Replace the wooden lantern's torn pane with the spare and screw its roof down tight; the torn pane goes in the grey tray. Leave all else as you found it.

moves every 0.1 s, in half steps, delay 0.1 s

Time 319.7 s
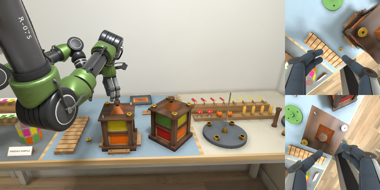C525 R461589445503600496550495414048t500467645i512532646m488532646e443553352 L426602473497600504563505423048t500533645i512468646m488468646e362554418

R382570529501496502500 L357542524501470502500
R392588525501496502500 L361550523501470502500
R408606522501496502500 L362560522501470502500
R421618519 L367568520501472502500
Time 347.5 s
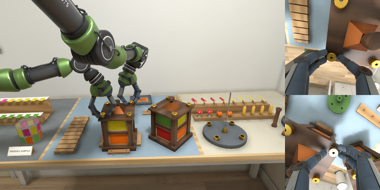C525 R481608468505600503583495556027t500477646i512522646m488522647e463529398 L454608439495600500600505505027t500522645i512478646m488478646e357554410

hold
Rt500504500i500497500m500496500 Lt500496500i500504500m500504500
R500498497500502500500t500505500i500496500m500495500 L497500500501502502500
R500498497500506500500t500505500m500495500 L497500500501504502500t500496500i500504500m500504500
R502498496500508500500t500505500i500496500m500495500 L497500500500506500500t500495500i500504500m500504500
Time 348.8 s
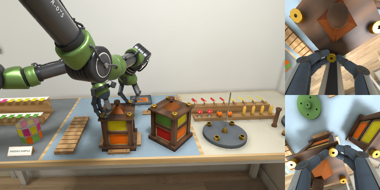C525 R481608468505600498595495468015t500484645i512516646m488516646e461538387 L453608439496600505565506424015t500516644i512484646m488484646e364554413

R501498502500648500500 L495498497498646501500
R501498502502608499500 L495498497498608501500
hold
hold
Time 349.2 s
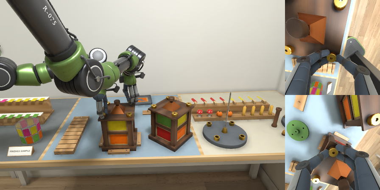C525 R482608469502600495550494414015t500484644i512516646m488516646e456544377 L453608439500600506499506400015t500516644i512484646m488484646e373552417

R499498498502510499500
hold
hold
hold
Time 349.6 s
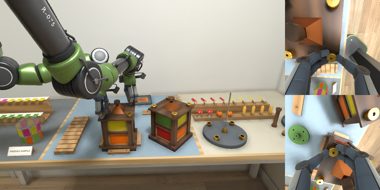C525 R482608469502600495543495410015t500484644i512516646m488516646e455545376 L453608439500600505492505400015t500516644i512484646m488484646e375552418

R499496498502498499500t500512495i500491497m500491497 L497496497500498500500t500489496i500508497m500509497
R500496500503488500500t500504499i500497499m500497499 L497496497500488500500t500496499i500503499m500503499
R497494500501450502500t500499500i500501500m500501500 L497494497499448498500t500501500i500499500m500499500
R497494500501406502500t500498500i500502500m500502500 L499494496499404498500t500502500i500498500m500498500
R496494498501370502500t500497500i500503500m500503500 L500494497499370498500t500503500i500497500m500498500
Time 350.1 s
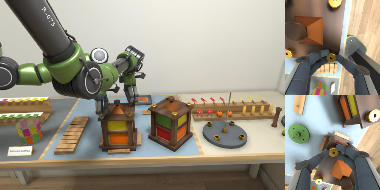C525 R482608469503600496550495414017t500483645i512518646m488517646e455545376 L453608439500600505499505400017t500517645i512483646m488482646e374552418

R496494498501352502500 L502496499499354498500
R495494497500346503500t500498500i500501500m500502500 L503496500499346498500
R493496495500346503500 L503498500500344497500t500501500m500499500
R495498494500346503500t500498500i500501500m500502500 L503498500500344497500t500502500i500499500m500498500
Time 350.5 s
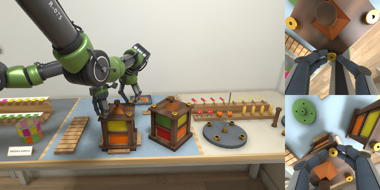C525 R482608468506600499598494480023t500480645i512520646m488520646e461536389 L453608439495600504574506433023t500520645i512480646m488480646e362554413

R498500491498352501500t500498500i500502500 L503500503500354497500
R499498493498392501500 L503500500502394496500t500502500i500499500
R498496494498436501500 L503498500502438496500
R497496497m500501500 Li500499500
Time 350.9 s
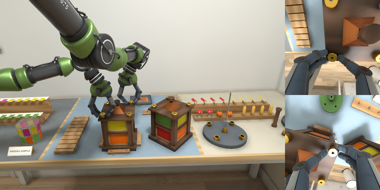C525 R482608468505600503589494545026t500478645i512521646m488521646e463530396 L453608439494600500600506494026t500522645i512479646m488479646e358554410

Rt500499500
R499498498
Lt500501501
Rt500503500i500497500m500496500 Lt500497501i500503501m500503501
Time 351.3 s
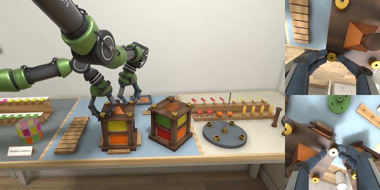C525 R482608468504600503583495556028t500477645i512522646m488522646e463529398 L453608439495600500600505506027t500523645i512478646m488478646e357554410

R499498498500504500500 L499500498500502500500i500504500m500504500
R499500498500506500500t500504500i500496500m500496500 L499500498500504500500t500495500i500504500m500505500
R500500497500508500500t500504500i500496500m500496500 L500500497500506500500t500495500i500505500m500505500
R499500496501514502500m500496500 L500500497500514500500t500495498i500503499m500503499
R497500497501552502500t500501500i500499500m500500501 L500500497499552498500t500491496i500506497m500507497
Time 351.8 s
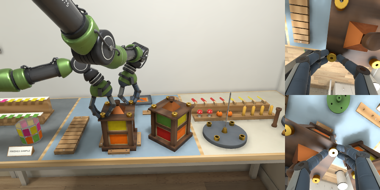C525 R482608468504600502584495553019t500481645i512518646m488518647e463529398 L453608439495600500600505504019t500518646i512483647m488482647e357554410

R496500498501594502500t500505498i500497499m500496498 L502500496499594498500t500488495i500509496m500510496
R496498498498628501500t500512495i500492497m500490496 L500498494499628498500
R496498501500644503500t500515494i500489496m500488495 L500498494499646498500t500488495i500509498m500510497
R496498501500650503500t500515494i500489496m500487495 L499498493497652497500t500486494i500510497m500511496
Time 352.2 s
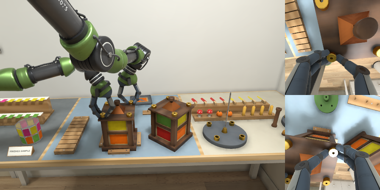C525 R481608468505600501598495517016t500483644i512516646m488517646e462534392 L453608439495600502594506466016t500517645i512484645m488484646e359554411

R498496501501652502500 L499498493497654497500
R498498501500654500500i500488496m500486495 L496498495499654498500t500485494i500511496m500512496
R501498502502646499500 L495498497500646500500
R500498500502608499500 L496498495500608500500
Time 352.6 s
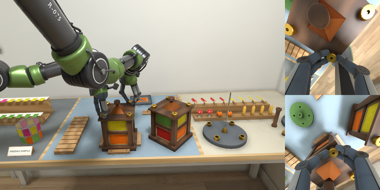C525 R482609468504600496580495440015t500484644i512516645m488516646e458542381 L453609439498600505538505408015t500516644i512484646m488484646e369553416

L497498497498562501500
hold
R497498500502510499500
Rt500509497i500493498m500491497
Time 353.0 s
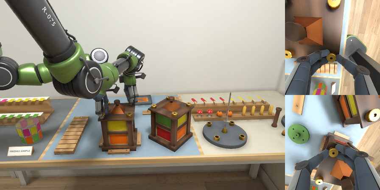C525 R482608469502600495545495411015t500484644i512515646m488516646e455545376 L453609439500600505493505400015t500516644i512484646m488484646e374552418

hold
Rt500511496i500491497m500489496
Rt500509497i500492498m500491497 Lt500489496i500509497m500510496
R499496498500498500500t500503499i500497499m500497499 L497498497500498500500t500496499i500503499m500503499
R499496498500488500500t500499500i500501500m500501500 L497496497500488500500t500501500i500499500m500499500
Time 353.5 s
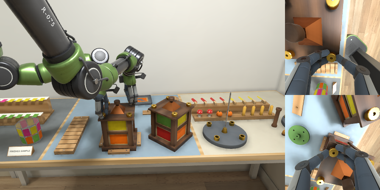C525 R482608469502600496543495410015t500484644i512516646m488517646e455545375 L453609439500600505492505400015t500516644i512484646m488484646e375552418

R499494498501450502500t500498500i500502500m500502500 L497494497500450500500t500502500i500498500m500498500
R496494498501406502500t500497500i500503500m500503500 L500494497499406498500t500503500i500497500m500497500
R496494498501370502500 L500494497499370498500t500503500
R495494497501354502500t500498500 L503496497499354498500
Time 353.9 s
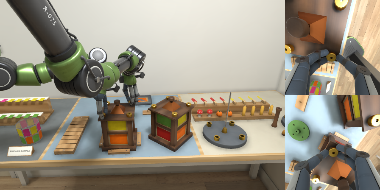C525 R482608469504600496568495427021t500481644i512519646m488520647e458543380 L453608438499600505522505403021t500519645i512481646m488480646e370553416

R495494497501346502500t500498500i500502500m500502500 L502498499499348498500
R495496497500346503500t500498501i500502500 L503498500500346497500
R496498495500344503500t500498501 L501500502502346499500
R499500493498352501500 L503500503502352499500t500501500i500499500m500499500
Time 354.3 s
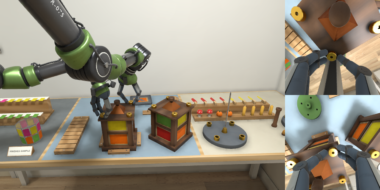C525 R482608468506600500599494490025t500479645i512521646m488522647e461537388 L453608439495600503580506441024t500521645i512480646m488479646e362554413

R499498493498392501500t500499500i500501500 L501500502500392497500t500502500
R498498494498438501500 L503498500502438496500i500499500
Li500499500m500499500
hold
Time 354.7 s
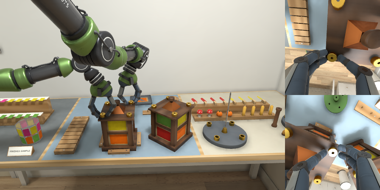C525 R482608468505600503585495552027t500477645i512522646m488522647e463529397 L453608439494600500600506502026t500522645i512479646m488479647e357554410

Lt500501501
hold
Rt500504500i500496500m500496500 Lt500497500i500503500m500504500
R499498498500502500500m500495500 L499500498500502500500t500495500i500504500m500505500
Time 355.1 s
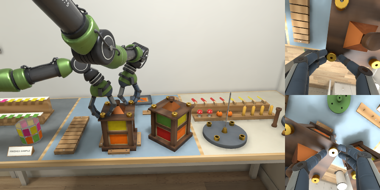C525 R482608468504600503583495555026t500478645i512521646m488521647e463529398 L453608439495600500600505505027t500523646i512479646m488478647e357554410

R497498497502504499500t500504500i500496500m500495500 L499500498500504500500t500495500i500504500m500505500
R497498497500506500500t500504500i500496500m500495500 L499500498500506500500t500495500i500504500m500505500
R499500496501516502500t500502499i500499499m500498499 L500500497500514500500t500499500i500499500m500501500
R497498497501552502500t500507497i500495498m500494497 L500500497499552498500t500495498i500503499m500504498
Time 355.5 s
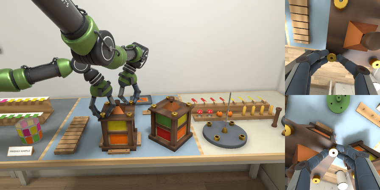C525 R481608468505600503584495553019t500482645i512518646m488518647e463529398 L453608439495600500600505503019t500518646i512482646m488483647e357554410

R497500497501594502500t500511495i500492497m500490496 L502500496499594498500t500491496i500507498m500508497
R497498500500626503500 L500500494499628498500t500488495i500509497m500510497
R496498501500644503500t500511496i500492498m500490497 L500498494499644498500t500487495i500509497m500510497
R496498501500650503500t500512495i500491497m500489496 L499498493497652497500t500486494i500510496m500511496
